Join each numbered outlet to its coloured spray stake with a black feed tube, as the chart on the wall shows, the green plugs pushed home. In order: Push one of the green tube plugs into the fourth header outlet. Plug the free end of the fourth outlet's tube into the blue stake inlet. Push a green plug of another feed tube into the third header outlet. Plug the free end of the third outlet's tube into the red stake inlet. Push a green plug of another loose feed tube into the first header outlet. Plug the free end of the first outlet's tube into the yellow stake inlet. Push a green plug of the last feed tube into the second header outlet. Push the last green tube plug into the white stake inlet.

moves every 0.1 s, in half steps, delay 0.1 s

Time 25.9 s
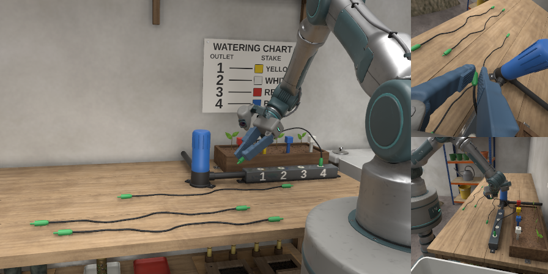C512 R530570515445574462438494578010e573462466

R554470565528492471500
R554470567528494471500
R555468567527494470500
R554468567527494471500
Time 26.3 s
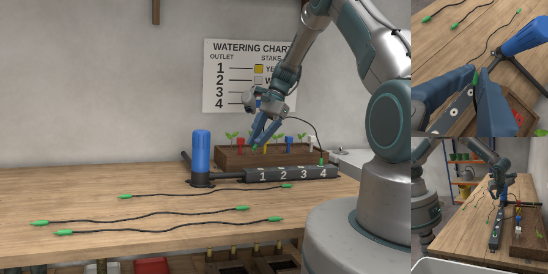C512 R542564530463590475432493573010e574459463

R554468568529494472500
R555468567529494473500
R555466569531492472500
R555468569531492472500
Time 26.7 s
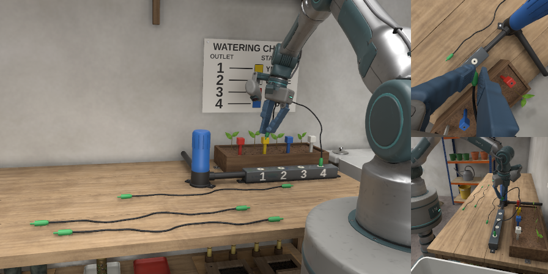C512 R554557545483598493428492568010e573457462

R555472569531494475500
R558482569532494476500
R562490568532494476500
R555502558528494477500
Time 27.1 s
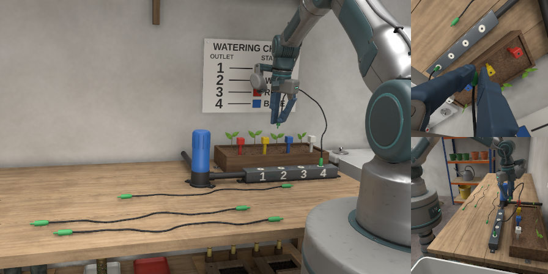C512 R566552560501599515423491563010e574456462

R547512547523494481500
R536518533516496488500
R527518522510498493500
R513512510
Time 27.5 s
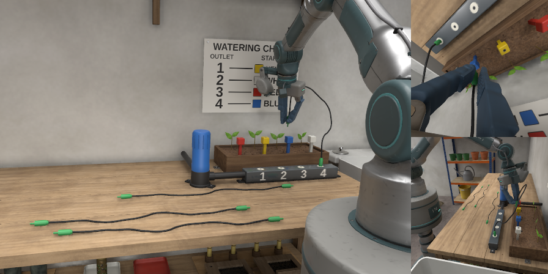C512 R575555570511595529420491559010e575459463

hold
hold
hold
hold
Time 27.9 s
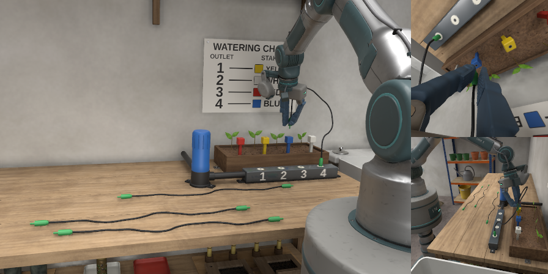C512 R576556571512595530419491559010e575459464

hold
hold
hold
R501522502
R501542504
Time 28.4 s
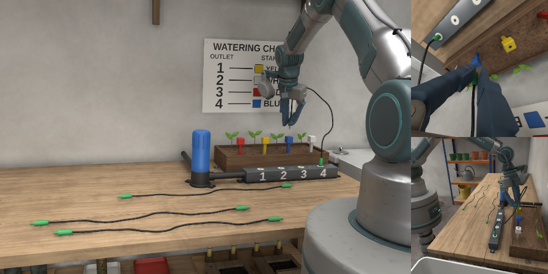C512 R576556571512595530419491558010e575459464

R503540508
R505520506
R505506504
R502504503
